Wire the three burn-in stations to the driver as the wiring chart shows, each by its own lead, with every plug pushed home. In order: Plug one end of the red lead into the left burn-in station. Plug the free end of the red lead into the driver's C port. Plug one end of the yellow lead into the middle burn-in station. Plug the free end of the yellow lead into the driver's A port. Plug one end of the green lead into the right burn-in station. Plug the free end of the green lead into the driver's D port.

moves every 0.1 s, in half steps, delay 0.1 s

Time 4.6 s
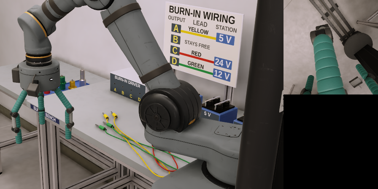C521 R438625504500600500572500570128e483525476

hold
B502500499
B506500495
B511500490
B518499486
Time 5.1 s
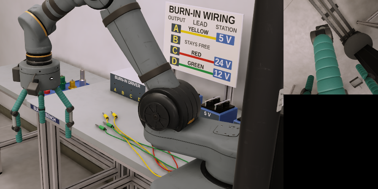C521 R438624506500600500572500569128e482525477

B524499482
B529500477
B534501472
B540501469
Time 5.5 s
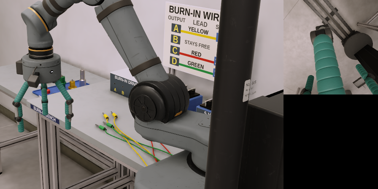C521 R436624522500600500577500564128e479525489

B545502465
B550504461
B554505458
B558508456
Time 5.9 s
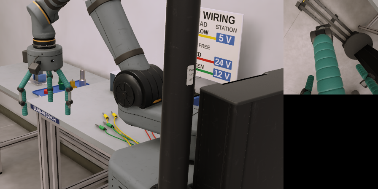C521 R432624550500600500583500555128e472525511

B561511453
B564513451
B565516450
B567520449
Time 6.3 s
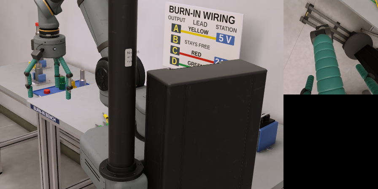C521 R429625586500600500591500542128e463525541

B567522447
B566525447
B566528447
B564530448
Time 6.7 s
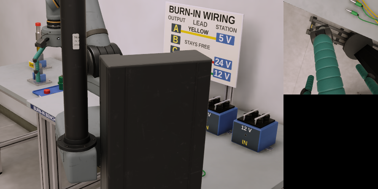C521 R428625623500600500596500527128e454525573

B561532448
B557533450
B553534452
B550535454
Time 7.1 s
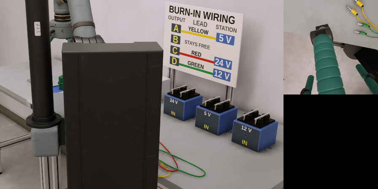C521 R428625655500600500599500511128e447525603

B546534456
B541533459
B537532462
B532529465
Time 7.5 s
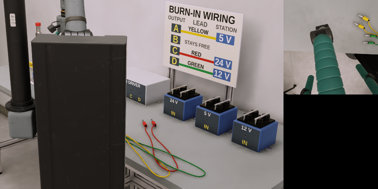C521 R430625679500600500600500498128e442525625

B527526469
B523523473
B518520478
B514516482
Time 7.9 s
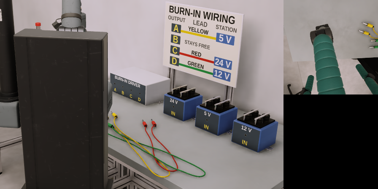C521 R433625693500600500599500489128e440525640

B511512487
B507508491
B503504496
hold
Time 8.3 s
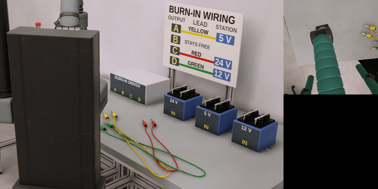C521 R434625699500600500599500485128e439525646

hold
hold
hold
hold
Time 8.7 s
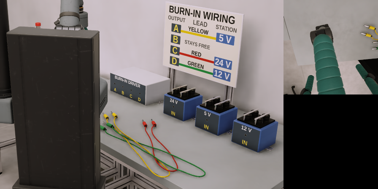C521 R434624698500600500599500485128e439525646

hold
R527510483500498500460
R557524465500496500460
R577530456500496500460
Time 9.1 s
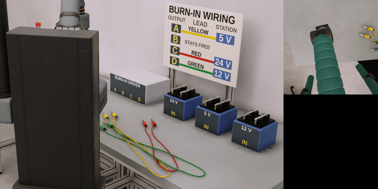C521 R438626696500600500599500487127e440524646

R585532450500494500460
R586536448500494500460
R586536448498494500460
R588534448498494500460
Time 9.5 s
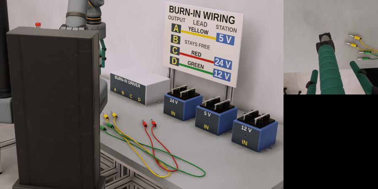C521 R456634685500600501600500491095e450521642

R590536447500494500460
R588536446500494500460
R586536446500494498460
R588536448500494498467
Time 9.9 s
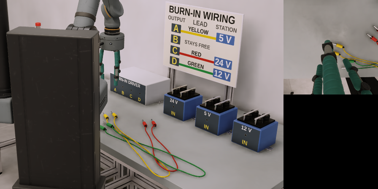C521 R476642673499600501600501496059e464521640

R586534448498494500500
R588534448498494500500
R588536448500494498500
R586536448500494498500
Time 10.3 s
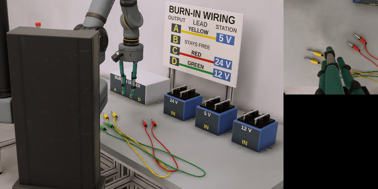C521 R496650662499600500600501501030e480524639

R586536446500494498500
R586536448500494500500
R584534448500494500500
R571528457
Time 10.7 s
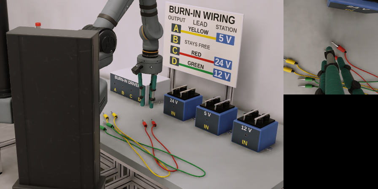C521 R515659650499600500600501506030e499529636

R553522468500498498500
R529512483500498498500
hold
hold
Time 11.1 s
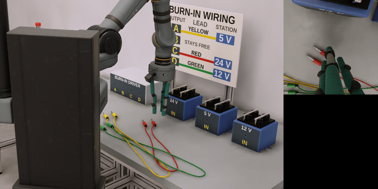C521 R525663644499600500600501508030e511533632

hold
R491516494
R481532485500500498500
R481544483
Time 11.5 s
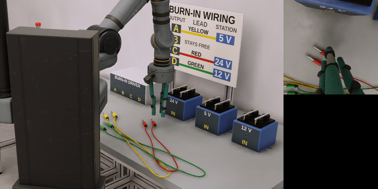C521 R523665643500600500600500508030e511534632

R483546487e506542513
R491540494e495534507
R496526499e494526503
R500514500e496516503
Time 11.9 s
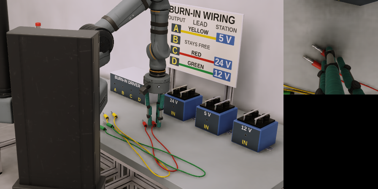C521 R520674641500600500600500508030e513542635

Re496502501
hold
hold
hold
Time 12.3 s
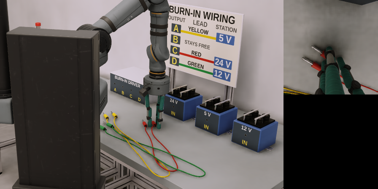C521 R520675640501600500600499508030e513544635

R502500500500500500470
hold
R500502500
hold
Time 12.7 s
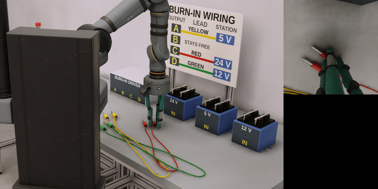C521 R521675640501600500600499508022e513544635

hold
hold
hold
hold
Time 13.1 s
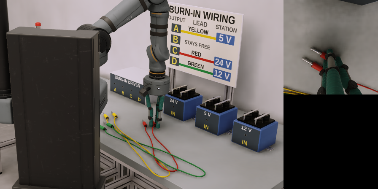C521 R520676640501600500600499508018e513544635

hold
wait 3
R500480502500508500500
R500462502500518500500
R502464498500526500500
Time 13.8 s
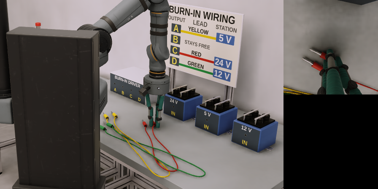C521 R520674641501600500600499505018e513542635

R499474496500534502500
R498478500500538502500
R500478502500536502500
R501480504500536502500
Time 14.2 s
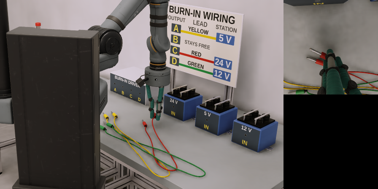C521 R521666641501600499598499481017e512535634

R504480509500536500500
R506482513500536500500
R507486515500538500500
R509490515500538500500
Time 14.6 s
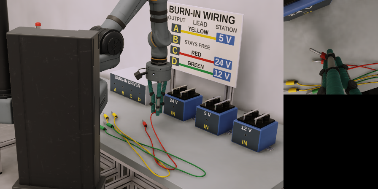C521 R522662643500600499589500454017e510532632

R511496514500536498500
R513504514500536498500
R515508516500536500500
R517510515502536500500
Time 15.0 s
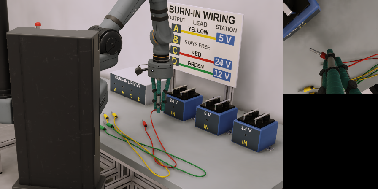C521 R524661646500600499572499431017e509533633

R517512515502534500500
R517514515500526500500
R515514516500516498500
R510508510502508498500
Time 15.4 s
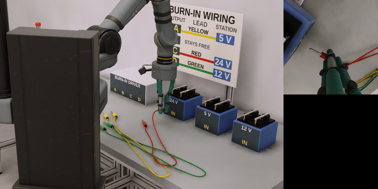C521 R527664649500600499553499415017e511536635

hold
hold
hold
hold
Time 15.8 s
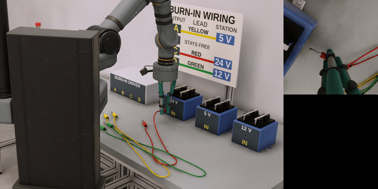C521 R529665651501600500550500413017e512537636

R500500512500506502500
R502500522500512502500
R504500520498510500500
R508500513
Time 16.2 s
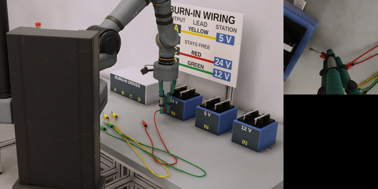C521 R529665653500600500546500411017e511538637

R510500510
R512500510502500500500
R517500513
R521500516
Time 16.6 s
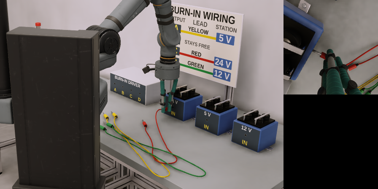C521 R531665656500600499544500410017e512539638

R524500520
R527502524
R531502525
R531502527
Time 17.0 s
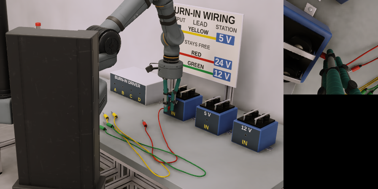C521 R534665659499600499544500410017e513541639

R526502522
R529502523
hold
hold
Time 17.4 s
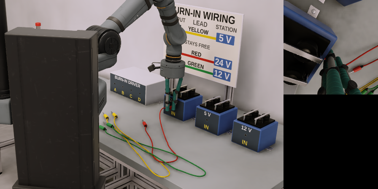C521 R535665660497600498544499410017e515543640

R521502516
R512502508
R507502503
R502500500
